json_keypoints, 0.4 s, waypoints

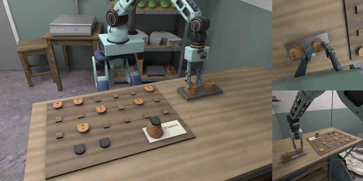R 590 238 891, 14 1 -99, 0 -100 -1, 45. Base. Camera 1287 -323 1407, -78 29 -56, 33 94 2
{"arm": {"points": [573.5, 237.1, 1009.8, 590.0, 270.1, 891.1, 589.8, 205.4, 890.7]}, "base": [0.0, 0.0, 0.000]}

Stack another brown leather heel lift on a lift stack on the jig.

{"arm": {"points": [573.9, 238.0, 1009.1, 589.9, 276.8, 890.1, 589.7, 198.7, 890.3]}}
